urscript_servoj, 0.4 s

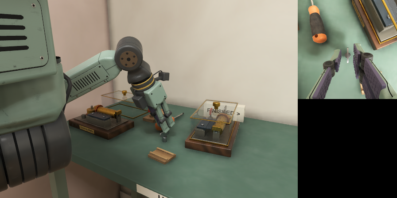R joints -68 76 66 137 103 97 -41, 647 -13 885, 44 -17 -88, -36 -93 -1, 24. Torso joints 595. Base. Camera 80 -282 1143, 84 47 -28, 48 -88 -3
servoj([-1.1786, 1.3206, 1.1582, 2.3990, 1.7942, 1.6846, -0.7212])
rq_move(203)
set_torso([0.595])
set_base([0.000, 0.000, 0.0000])

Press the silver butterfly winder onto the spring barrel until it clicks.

servoj([-1.2006, 1.2873, 1.2185, 2.4172, 1.8510, 1.6621, -0.7124])
set_base([0.000, 0.000, -0.0001])
